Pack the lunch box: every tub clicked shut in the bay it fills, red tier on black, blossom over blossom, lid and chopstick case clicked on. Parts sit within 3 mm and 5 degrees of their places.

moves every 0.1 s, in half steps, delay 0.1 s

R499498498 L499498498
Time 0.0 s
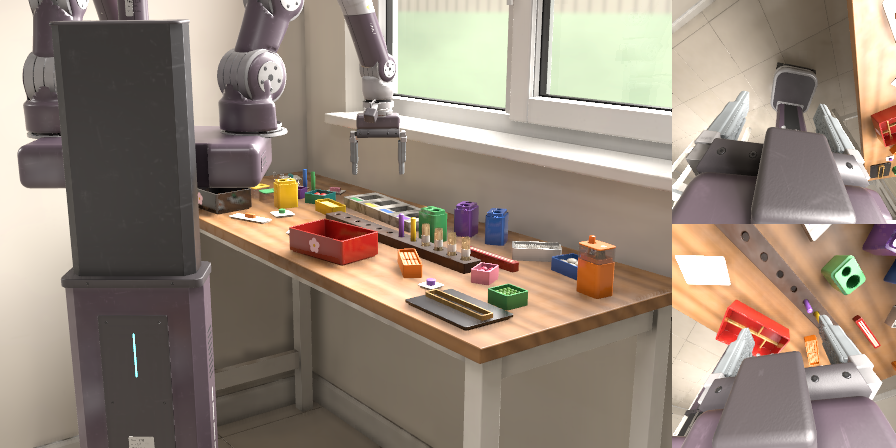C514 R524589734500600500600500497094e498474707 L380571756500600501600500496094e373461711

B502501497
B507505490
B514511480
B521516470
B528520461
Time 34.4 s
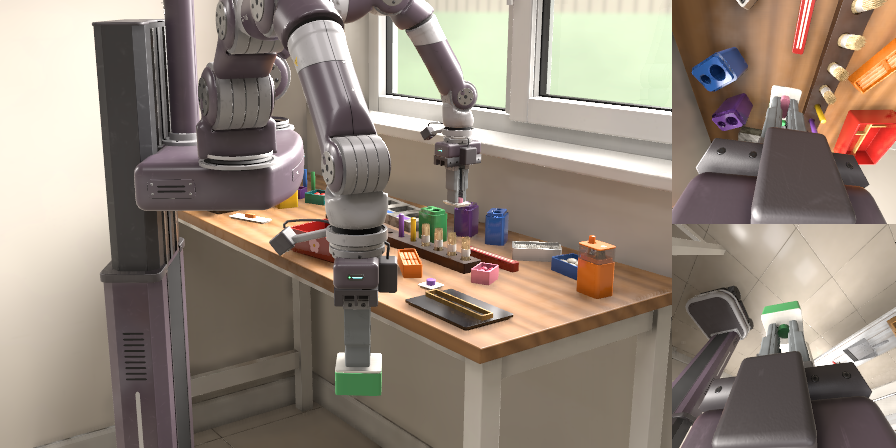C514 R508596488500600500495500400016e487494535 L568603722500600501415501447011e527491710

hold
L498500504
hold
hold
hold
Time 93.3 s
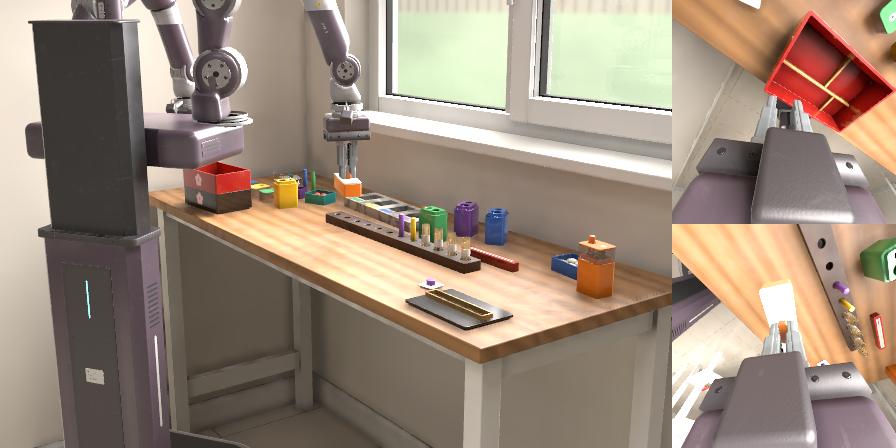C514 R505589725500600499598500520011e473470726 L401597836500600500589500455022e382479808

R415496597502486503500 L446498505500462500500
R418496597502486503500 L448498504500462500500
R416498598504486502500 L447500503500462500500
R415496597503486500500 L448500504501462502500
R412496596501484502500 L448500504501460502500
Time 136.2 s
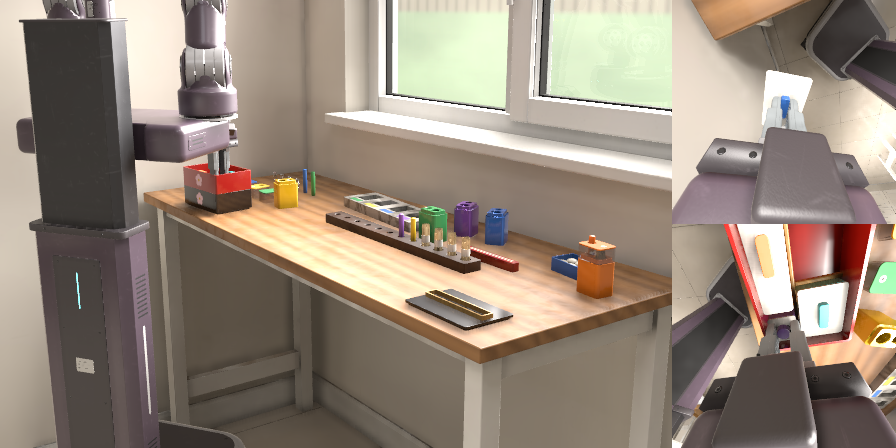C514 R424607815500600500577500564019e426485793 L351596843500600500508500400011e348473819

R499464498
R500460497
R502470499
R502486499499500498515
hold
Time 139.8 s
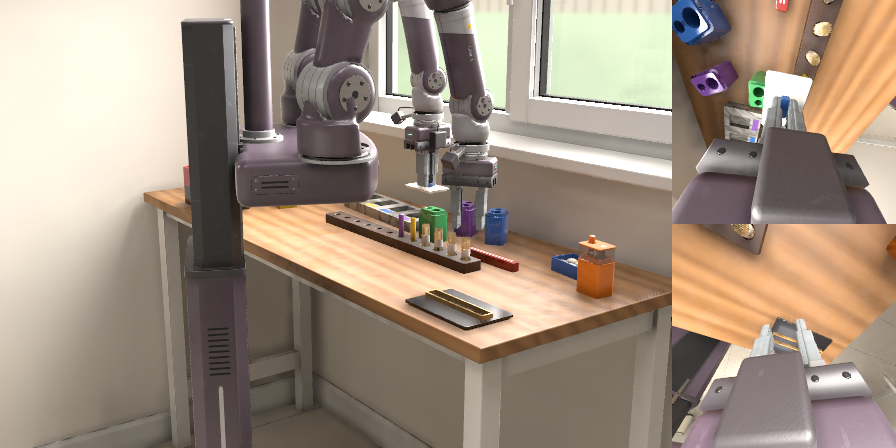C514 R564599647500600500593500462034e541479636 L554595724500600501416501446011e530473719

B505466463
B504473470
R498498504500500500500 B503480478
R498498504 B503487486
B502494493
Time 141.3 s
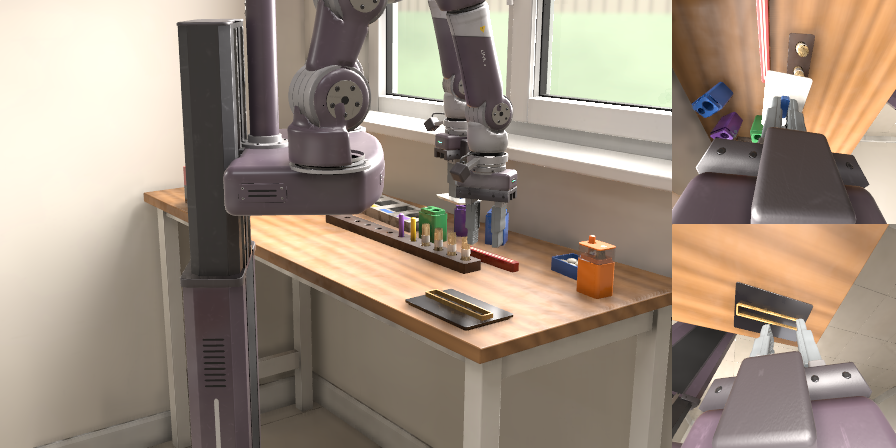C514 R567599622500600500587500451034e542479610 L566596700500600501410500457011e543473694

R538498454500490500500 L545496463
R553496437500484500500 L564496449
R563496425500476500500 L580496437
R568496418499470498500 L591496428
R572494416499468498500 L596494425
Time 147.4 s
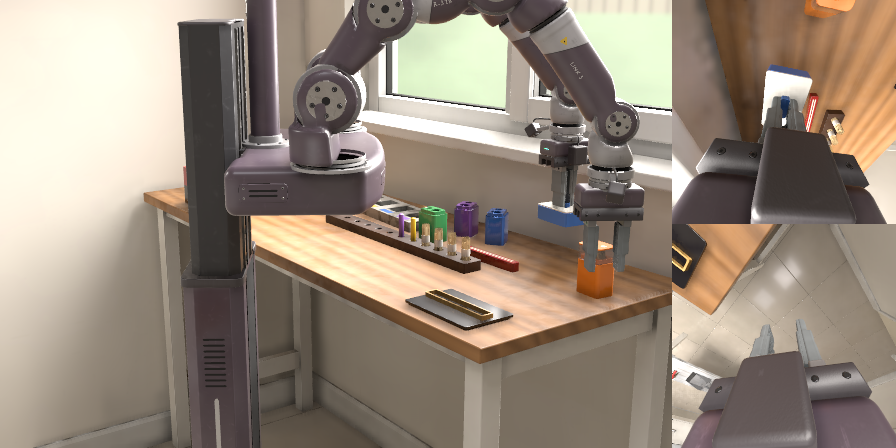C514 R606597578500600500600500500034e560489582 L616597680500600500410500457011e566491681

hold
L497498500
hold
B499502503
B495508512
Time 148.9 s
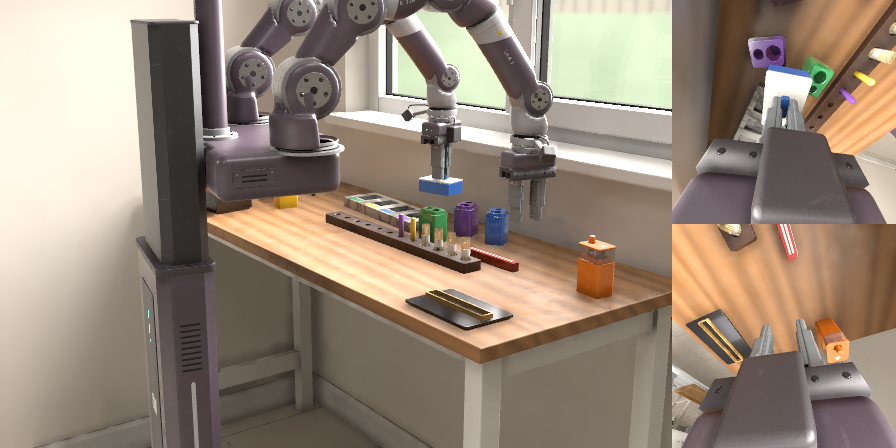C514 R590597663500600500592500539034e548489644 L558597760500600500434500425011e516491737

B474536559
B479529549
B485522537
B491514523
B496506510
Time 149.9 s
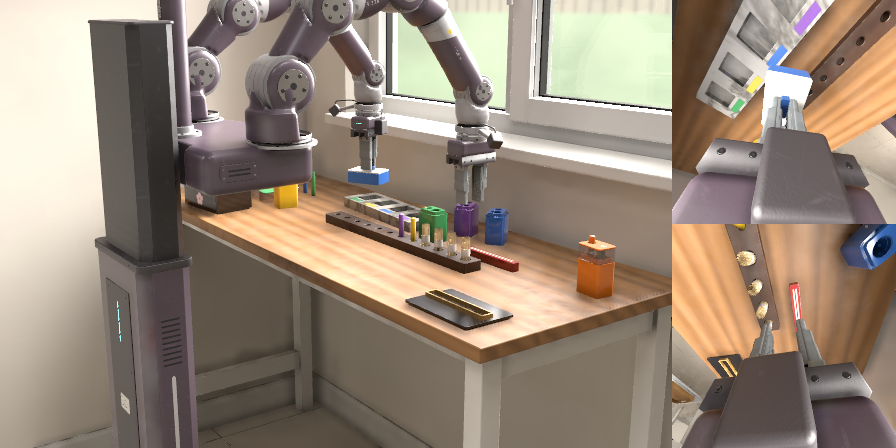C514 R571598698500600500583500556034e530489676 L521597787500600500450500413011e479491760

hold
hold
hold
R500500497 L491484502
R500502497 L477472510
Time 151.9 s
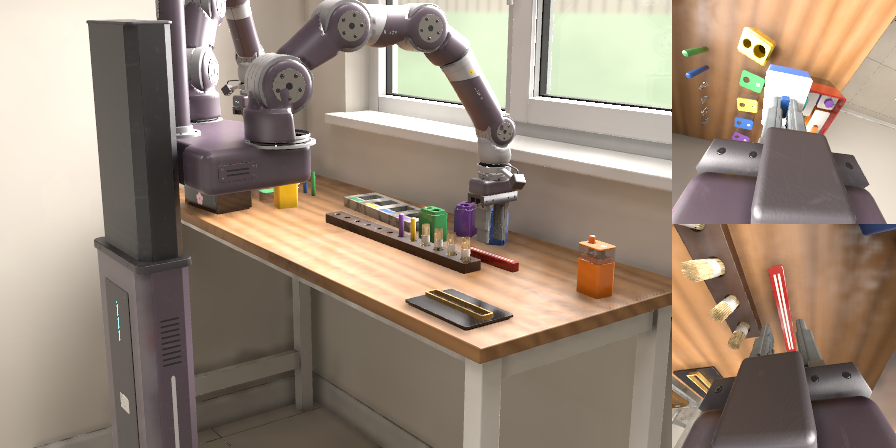C514 R582617693499600500583501556034e542508675 L443588831501600500426500433011e435481781

R500504497 L417496546501506502500
L443496531501504502500
L466496515
L486496505
hold
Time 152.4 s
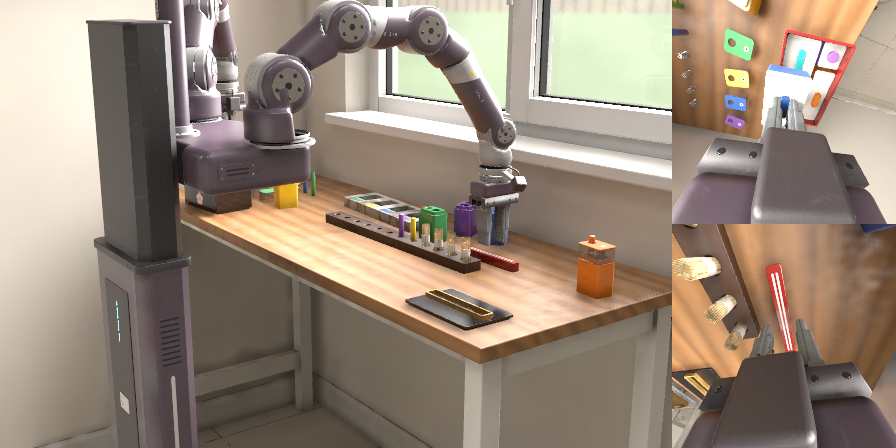C514 R583618693500600500583500556034e542509674 L427587840500600500423500437011e425485787

hold
hold
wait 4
R500500497
R501500494 L501496494
hold
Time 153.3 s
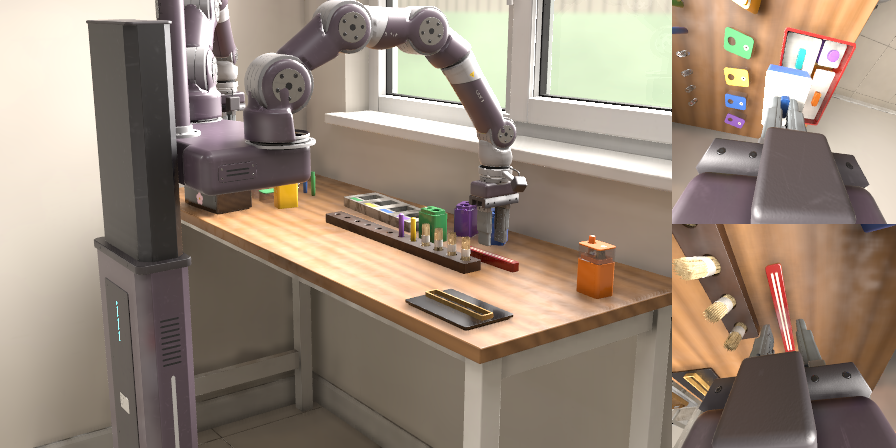C514 R583618693500600500583500556034e542509674 L427587840500600500423500437011e425485787

hold
hold
hold
R498512501 L487500502
R495526504 L475504507
R497534502 L464512512
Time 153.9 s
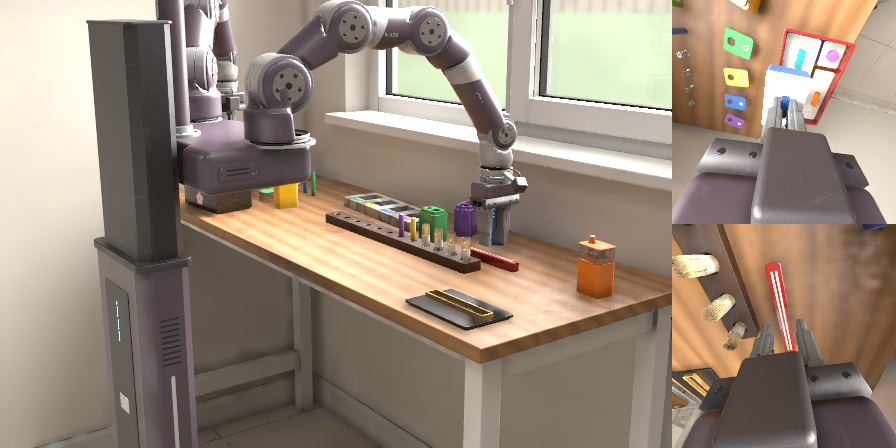C514 R583619693500600500583500556034e542510675 L426587840500600500423500437011e425485787

R498534501 L458520514
R499526498 L467528510
R499514498 L484534502
L496536498
L499534498
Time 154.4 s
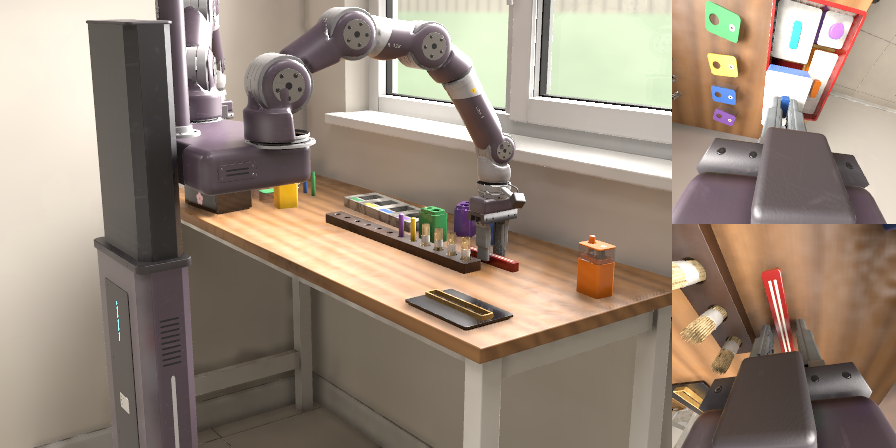C514 R583627693500600500583500556034e544516676 L418594843500600500423500437011e421491791

L500534497
L500532500
L500530500
L500526497
L499520496
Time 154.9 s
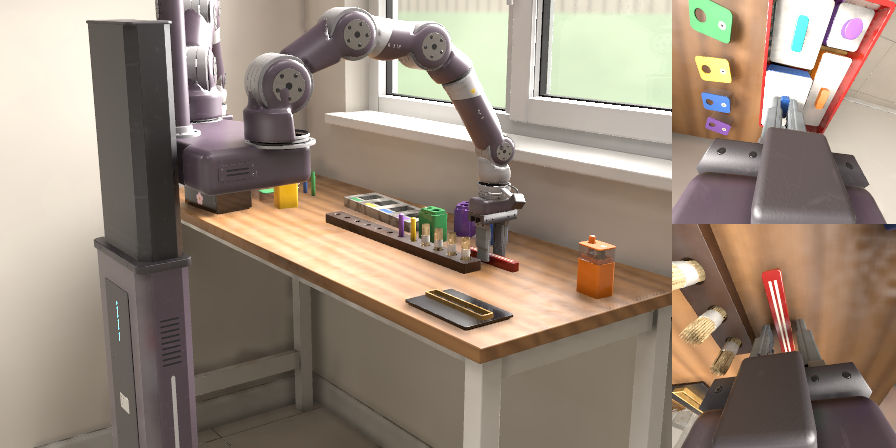C514 R583627693500600500583500556034e544516676 L418604844500600500423500437011e420498794

L499514496
L500506497
L500500497
hold
hold
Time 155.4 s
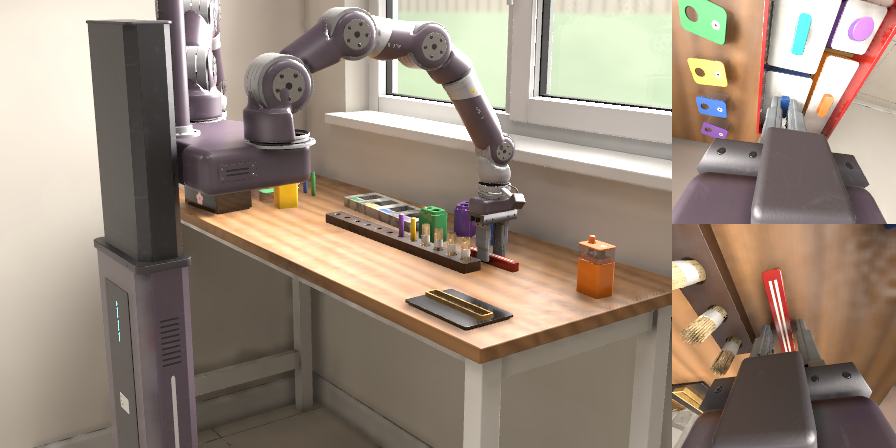C514 R583627693500600500583500556034e544516676 L418608844500600500423500437011e420500795

L500498497
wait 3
R500500497502502499466 L499498498500500500510
L499498498500500500509
R498498497500500500500
hold
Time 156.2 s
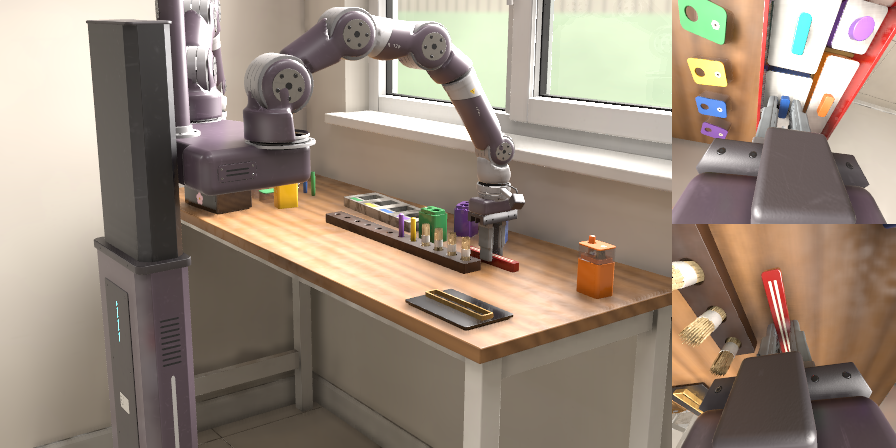C514 R583627693500600500584500555019e544516675 L418608844500600500423500437020e420500795

R500494497 L500494497
R500480497 L500488497
R500460497 L500480497
R499438498 L499470496
R499418498 L499466496
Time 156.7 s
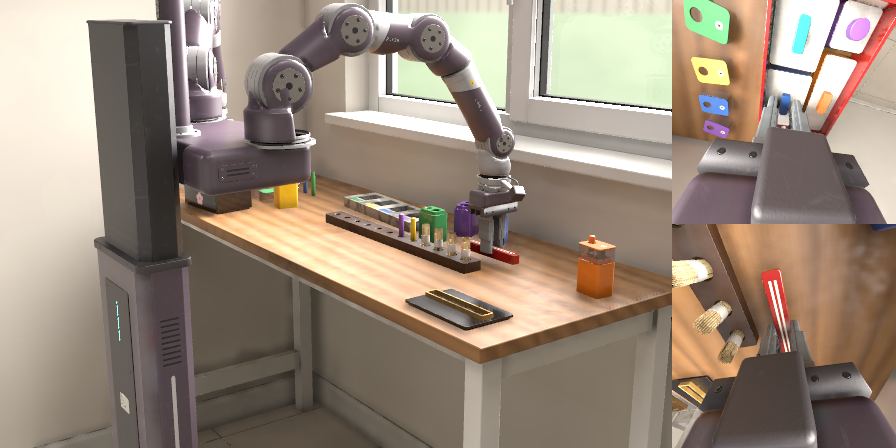C514 R583622693500600500583500555019e543512675 L418605844500600500423500437020e420499795

R502398499 L499468498
R502396499 L499478498
R499412498 L499488498
R499436498 L500494497500500500521
R502462499
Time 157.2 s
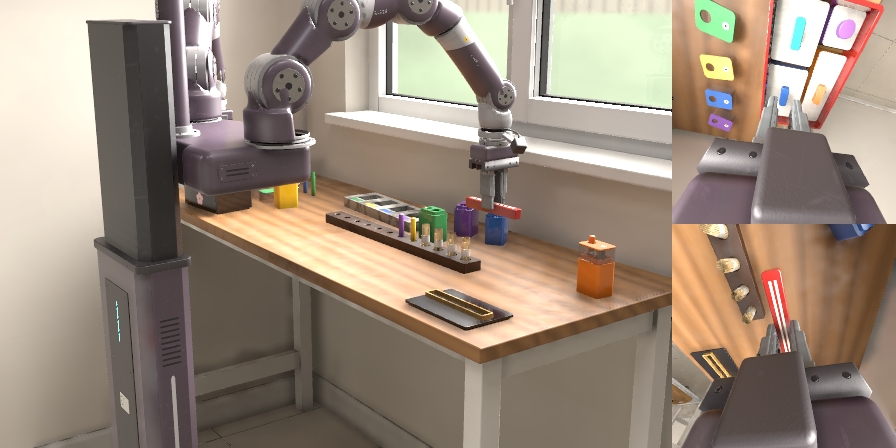C514 R582598693500600500583499555019e537495673 L418600844500600500423500437020e421495793

R500484497
hold
R500498497
hold
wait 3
B500498498
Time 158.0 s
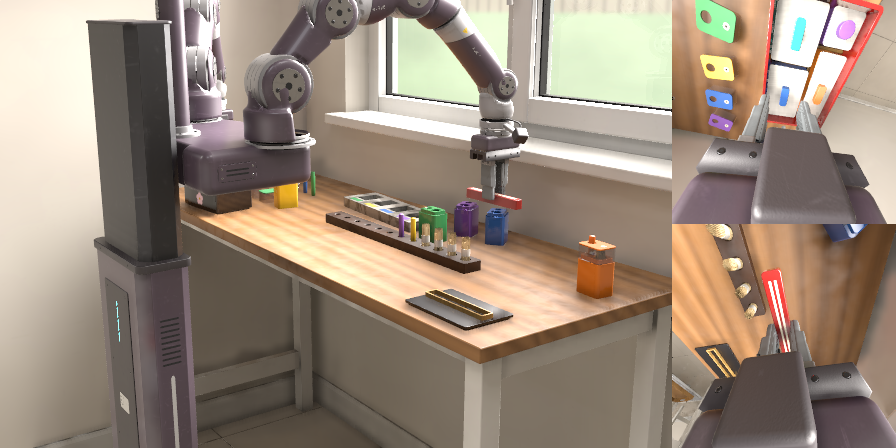C514 R583594693500600500583500555019e536492672 L418600844500600500423500437041e421494793

B498492490
B495482477
B491472463
B488462451
R500500490 B486454441
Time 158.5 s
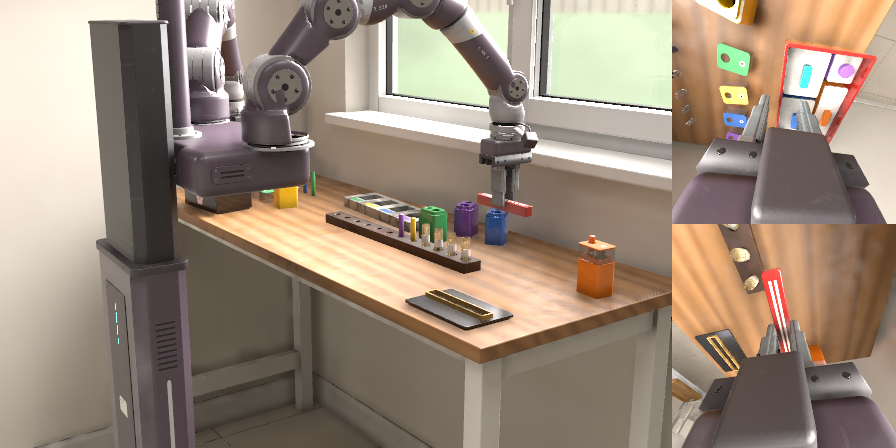C514 R586594673500600500588500548019e537492659 L435600836500600500418500443041e430494786

B484448433
B482445428
B480443425
B481443425
B482444427
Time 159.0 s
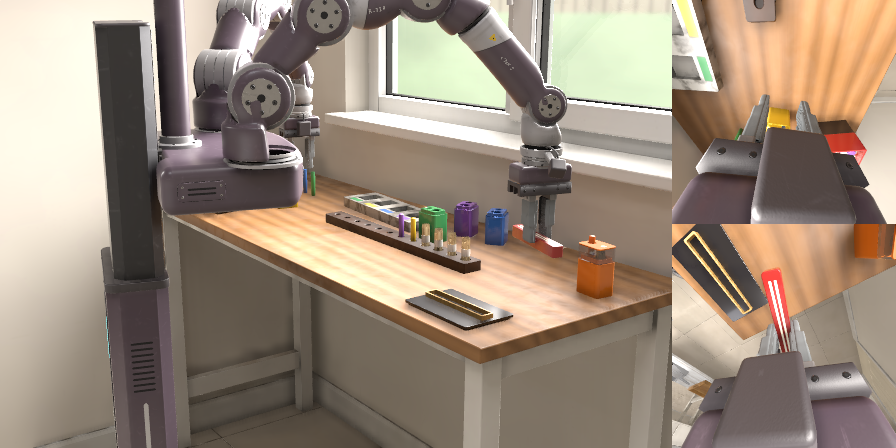C514 R586595605500600500597500524019e536492606 L482600801499600500406500466041e463494756

L497498500 B483448432
B485454440
B488461449
B491470461
B494480474
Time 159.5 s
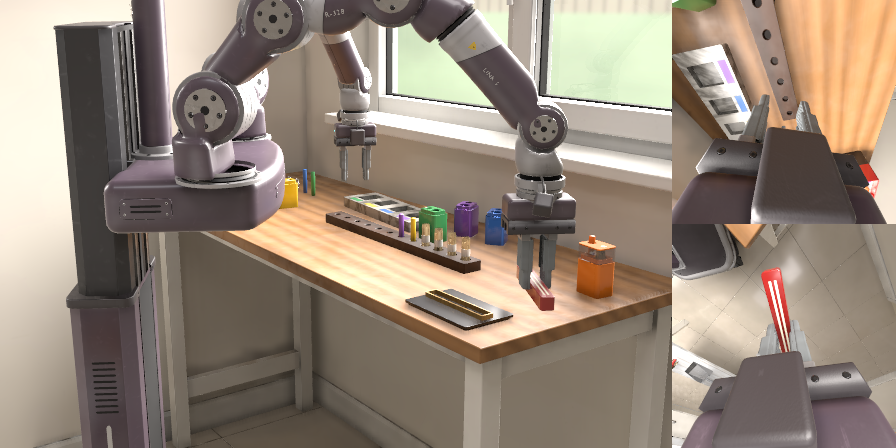C514 R572595547500600501600500502019e522492558 L514599762500600501401500488041e488494721

B497491488
hold
hold
hold
hold
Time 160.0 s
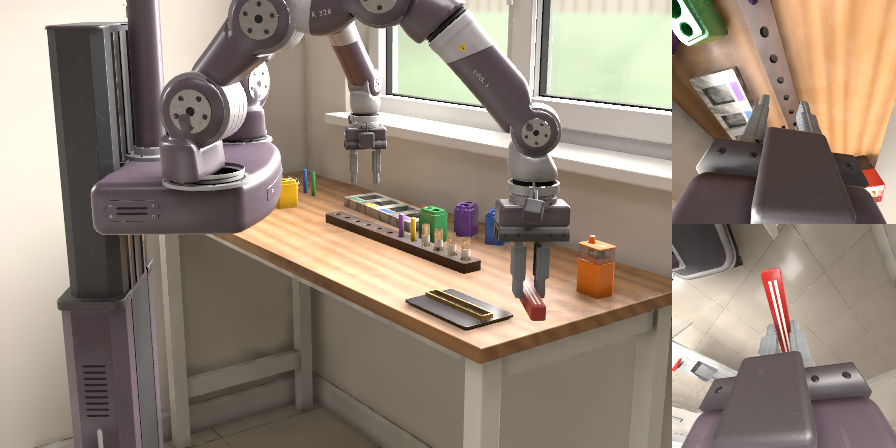C514 R569594540500600500600500498019e518492549 L518600757500600500400500491041e491495714

hold
L503496480
L508500464500498500500
L516500435500496500500
L522500410500494500500
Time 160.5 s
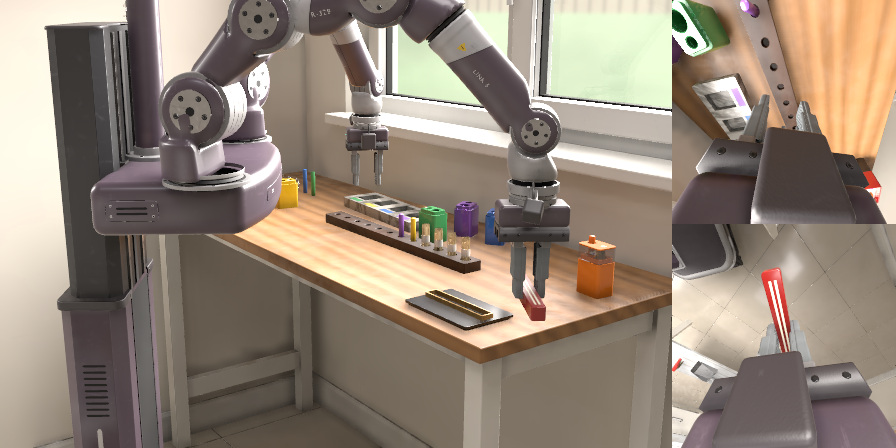C514 R568594540500600500600500498019e518492549 L520600752500600501400500490041e492493712

L525500388500492500500
L530500377500490500500
L532500373499488498500
L532500373499486498500
L532500373497486500500
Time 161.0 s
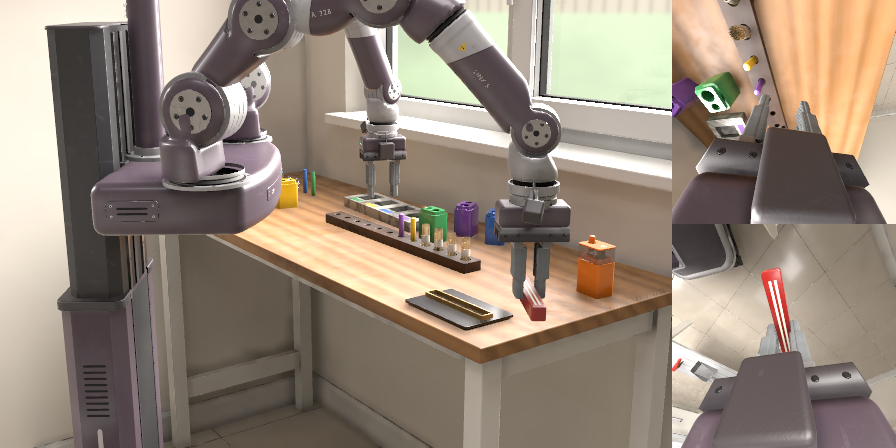C514 R569595540500600500600500498019e518492549 L528600721500600501402500481041e498485697

L531502371497486500500
L530502374499486498500
L532502373499486498500
L533500375497484500500
L532502373497484500500
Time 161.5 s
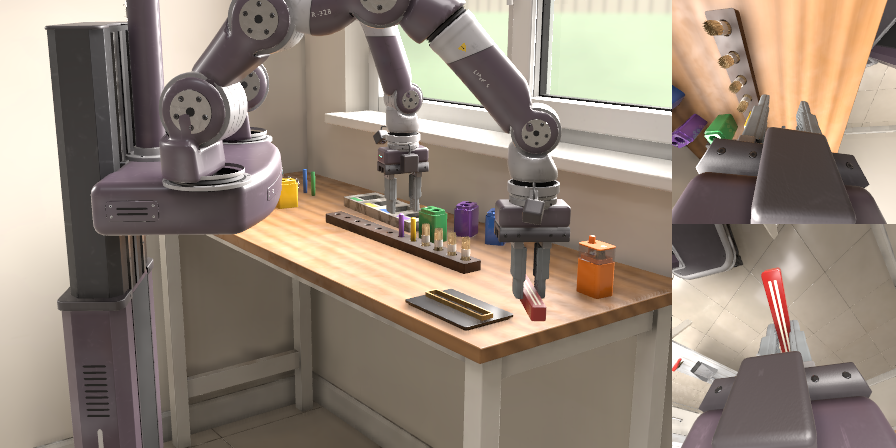C514 R569594540500600500600500498019e518492549 L537601688500600502405501469041e506482678

L532502373497486500500
L533502375497486500500
L533502375497486500500
L533502375497486500500
L532504373497486500500
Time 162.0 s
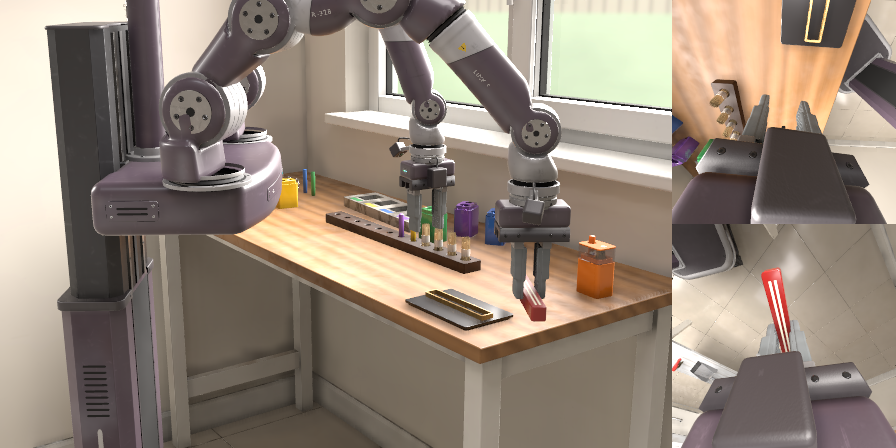C514 R569595540500600500600500498019e518492549 L546602654500600501410501456041e512483657

L533506375499488498500
L532518380499490498500
L528532394497490500500
L520552424497492500500
L512562456496494498500
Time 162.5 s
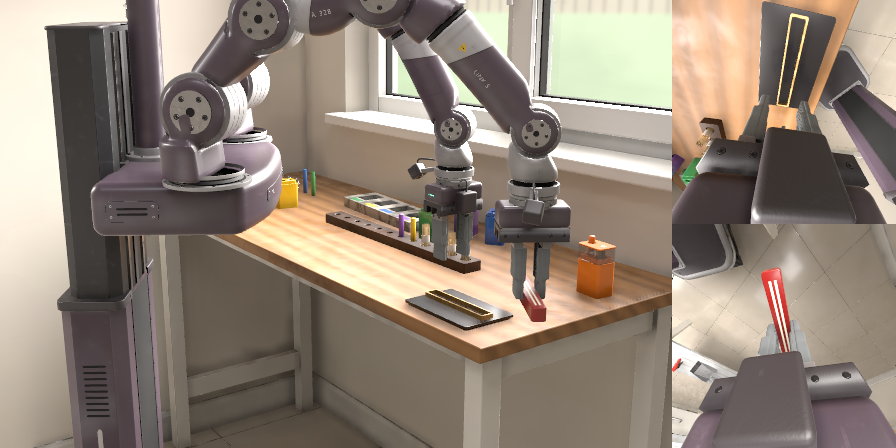C514 R569595540500600500600500498019e518492549 L554608624500600502415501447041e516492637

L504554482
L502538496
L501518502
L498506501
hold
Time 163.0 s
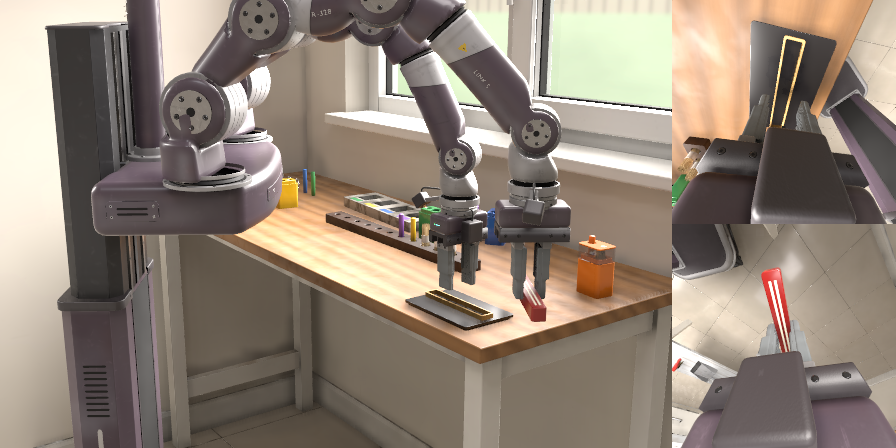C514 R569595540500600500600500498019e518492549 L556618620501600500416501445041e520502633

hold
hold
hold
L500498503
L499498506
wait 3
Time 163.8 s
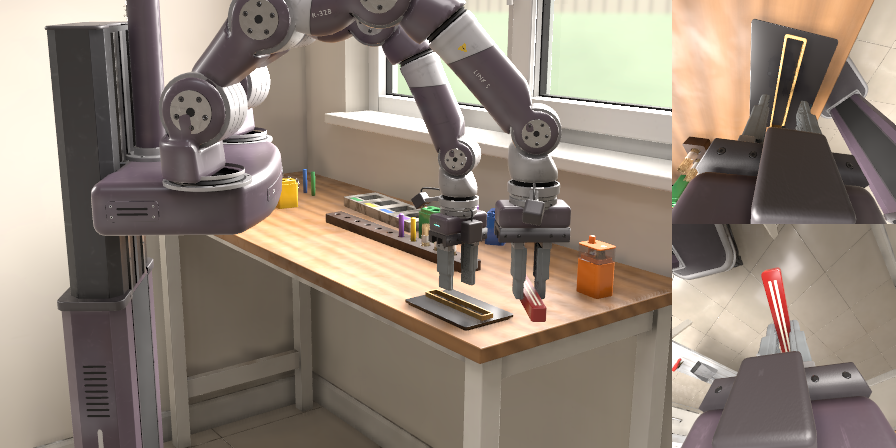C514 R569595540500600500600500498019e518492549 L556619621501600500416501445041e520502633

L500512500
L502526499
L502536499
L500536500
L498526501
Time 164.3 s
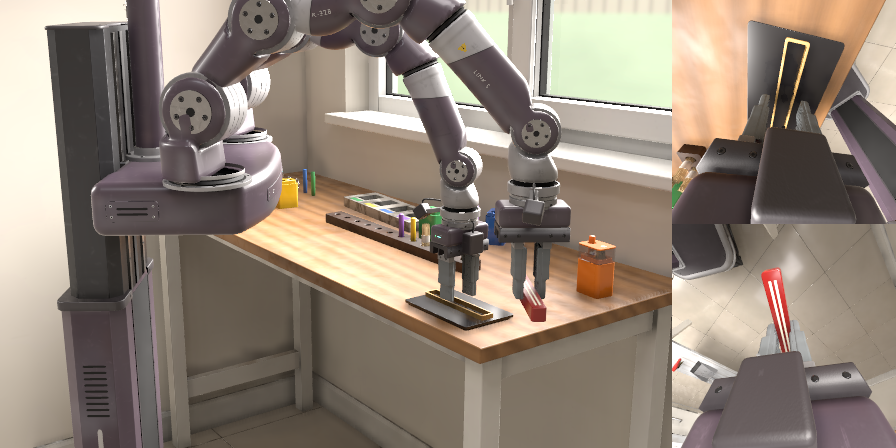C514 R569595540500600500600500498019e518492549 L556625620500600500416500446041e522507632

L498512501
L497504502
L498500501
hold
hold
L498498501500502500460
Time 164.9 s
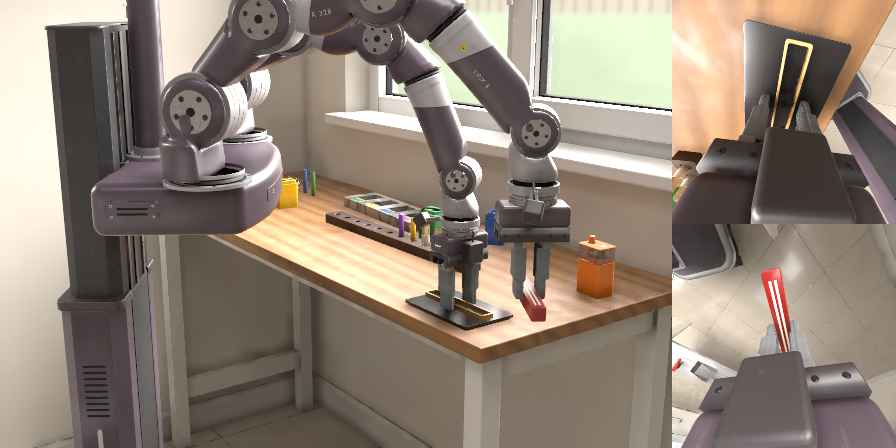C514 R569595540500600500600500498019e518492549 L556628620501600500416501446041e523510632

hold
hold
hold
L498496501
L498486501
L498470501
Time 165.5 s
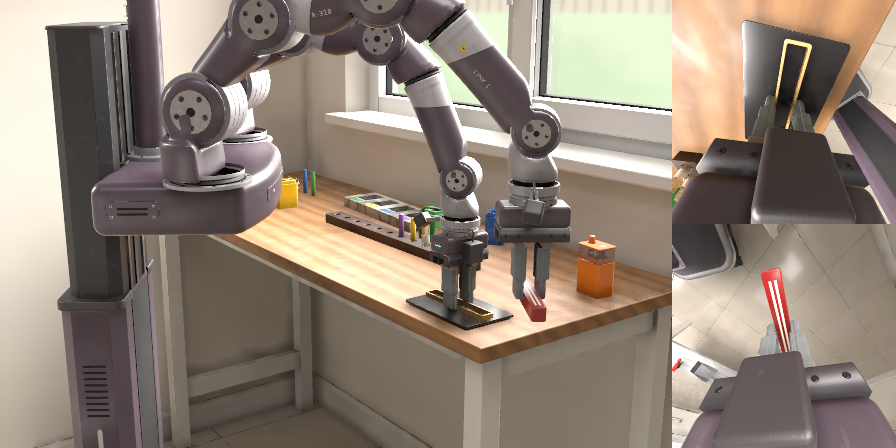C514 R569595540500600500600500498019e518492549 L556628620501600500416500446026e523510632

L497446502
L498426501
L497408500
L497400500
L498412501
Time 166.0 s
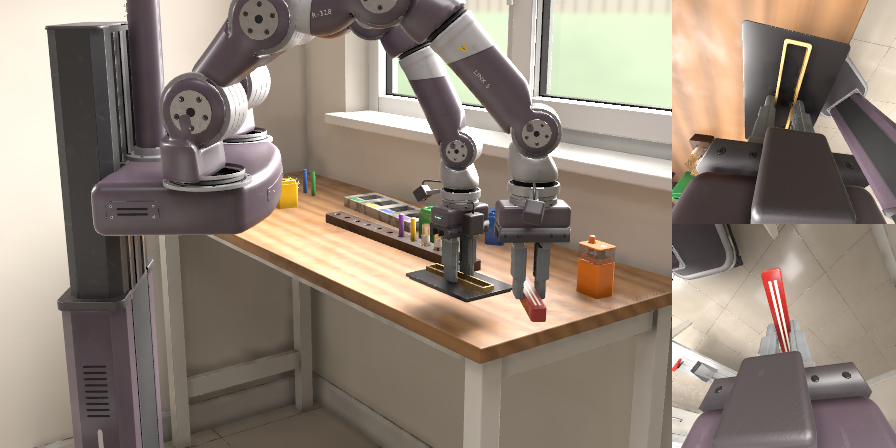C514 R569595540500600500600500498019e518492549 L556612620501600500416501446026e518497633

L497432502
L498456501
L498478501
L498492501
hold
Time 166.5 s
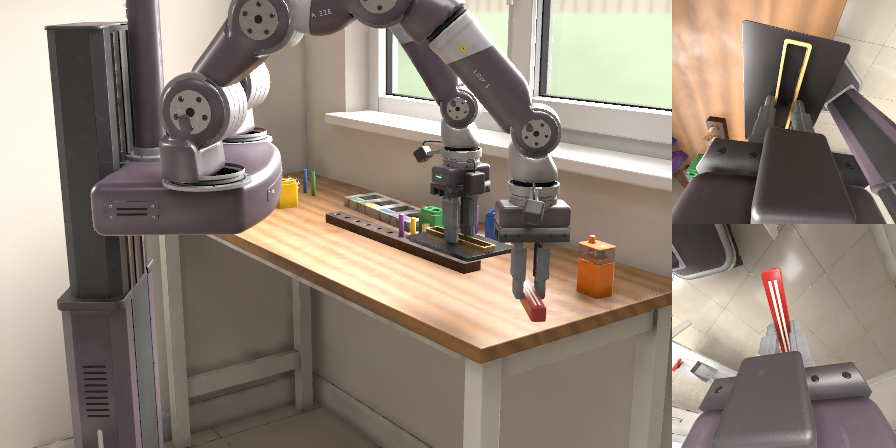C514 R569595540500600500600500498019e518492549 L556597620501600500416501446026e513487635

hold
B500502501
B499506505
B498513510
B497520516
B495527521
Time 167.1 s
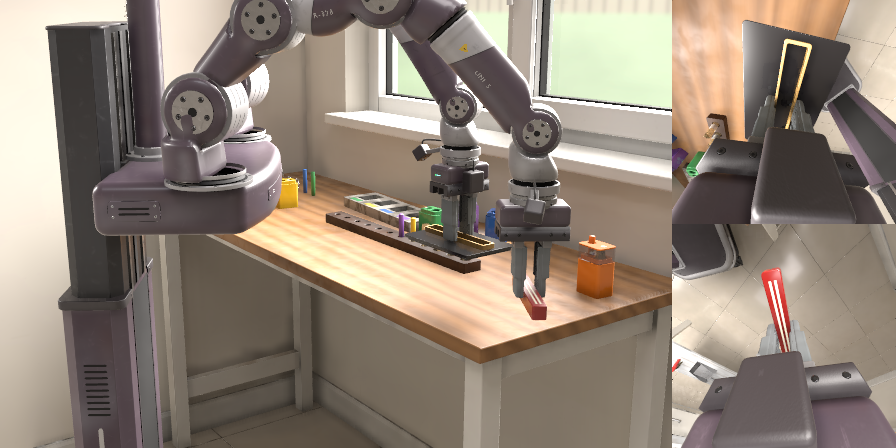C514 R569595543500600501600500500019e518492553 L556597624501600500416501445026e512487639

B494533526
B493539532
B492545536
B490550540
B489555544
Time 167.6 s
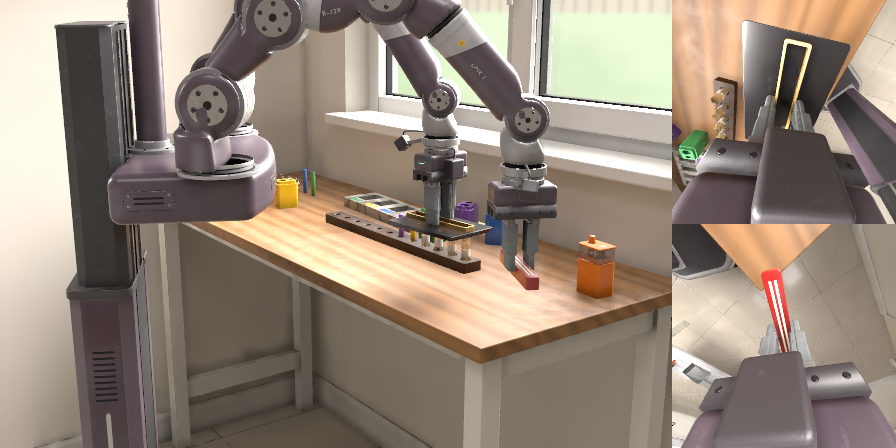C514 R572595576500600500599500510019e520492580 L550597655501600500423501437026e505487665

B489558548
B488562551
B487565553
B486568554
B486570556
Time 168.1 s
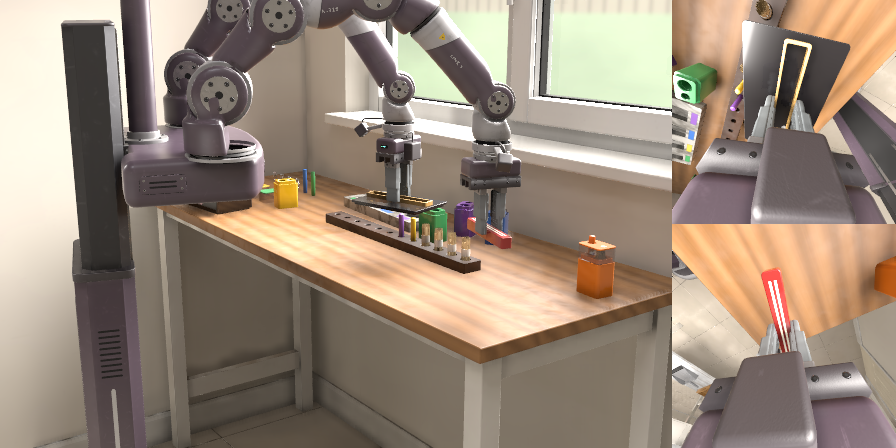C514 R568595633500600500596500528019e516492627 L532597706500600500435500424026e486487708

B485572558
B485572559
B485572559
B485571558
B486570556
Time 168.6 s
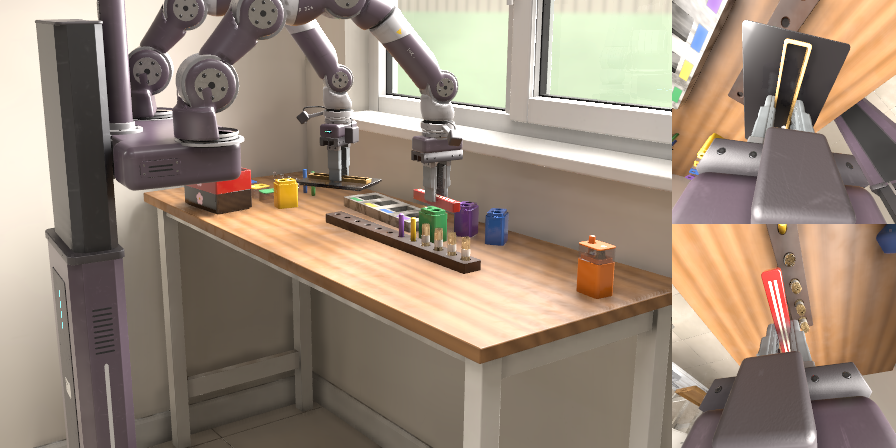C514 R550595698500600500588500548019e501492681 L500597762500600500453500412026e454487753

B486568555
B487565553
B487562551
B489557546
B490554543
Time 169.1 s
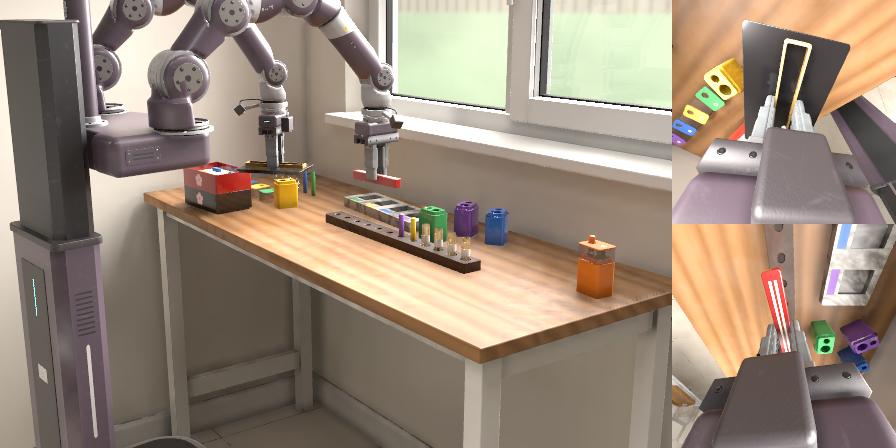C514 R521594754500600500576500565019e477492727 L459597806501600500472500404026e416487789

B491550540
B492544535
B493538531
B494531526
B495525521
